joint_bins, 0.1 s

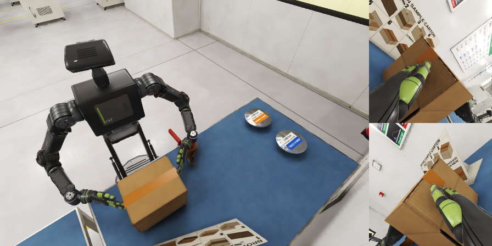R joints -13 38 -8 107 126 -46 -4, 357 -132 945, -17 99 -1, 99 17 -1, 32, tips 55 104 74, 26 144 97, 3 158 96, -18 144 99, -40 123 85. L joints -15 41 -10 108 132 -42 -8, 352 133 947, -14 -99 0, -99 14 1, 32, tips 55 -104 74, 27 -144 97, 4 -158 96, -18 -145 97, -40 -123 85. Torso joints 461. Base. Camera 875 -31 1851, -58 32 -75, 51 86 -3

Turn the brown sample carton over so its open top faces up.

130 141 125 139 126 138 155 44 128 128 128 128 128 128 128 126 129 128 128 128 128 128 128 130 143 125 140 127 140 154 43 128 128 128 128 128 128 128 128 129 128 129 129 128 128 128 128 128 128 128
